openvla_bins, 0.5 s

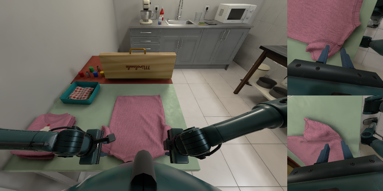R 103 225 480, -17 49 86, 0 87 -49, 36. L -167 228 480, 16 48 86, 1 87 -49, 36. Base. Head 0 43. Camera 1348, 0 -73 -68

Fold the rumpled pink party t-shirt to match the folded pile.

132 111 112 108 144 137 84 125 111 112 108 114 119 82 128 128 128 128 128
